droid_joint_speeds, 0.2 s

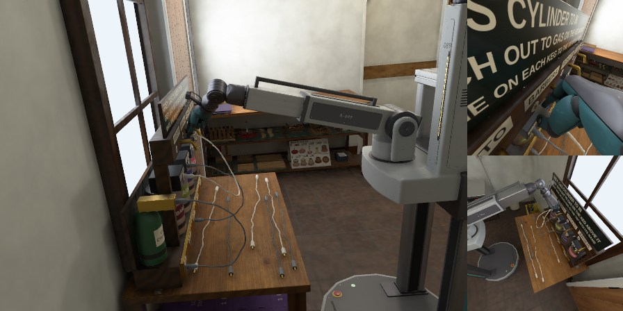R joints -2 105 178 -33 -73 91, 817 -62 430, 48 10 -87, 21 -98 0, 0, tips 14 35 121, 15 65 122, 7 33 70, -8 29 65, -17 31 56. Torso joints 686. Base. Camera 620 1230 798, 2 -94 -34, -100 1 -8

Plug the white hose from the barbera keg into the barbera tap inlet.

[-0.07, -0.05, -0.100, -0.24, 0.10, 0.55, 0.92, 0.001, -0.049, 0.000, -0.006, 0.045, 0.002, 0.000, 0.000, 0.017, 0.000, 0.000, 0.021, 0.004, 0.000, 0.009, 0.000, 0.000, 0.000, 0.00]
